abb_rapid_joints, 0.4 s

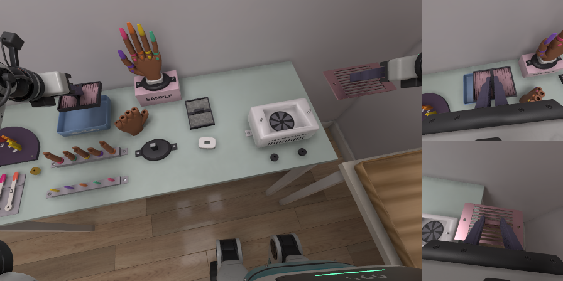R joints 89 58 -77 101 -109 73 38, 605 -287 172, 57 7 -82, 12 -99 0, 43. L joints 98 68 -91 64 -90 63 2, 626 569 164, 57 4 -82, 9 -100 1, 9. Torso joints 296. Camera 214 187 642, 42 -2 -91, -7 -100 -2
T_ROB_R: MoveAbsJ [89.1,57.8,-77.4,101.3,-109.3,73.5,37.7], vmax, fine, tool0;
T_ROB_R: g_MoveTo 43.3;
T_ROB_L: MoveAbsJ [98.3,67.9,-91.1,64.4,-90.2,62.7,1.6], vmax, fine, tool0;
T_ROB_L: g_MoveTo 8.8;
Set_torso [296.4];

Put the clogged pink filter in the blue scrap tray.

T_ROB_R: g_MoveTo 33.3;
T_ROB_L: MoveAbsJ [90.0,63.4,-88.8,47.1,-82.5,56.8,-14.2], vmax, fine, tool0;
T_ROB_L: g_MoveTo 0.0;
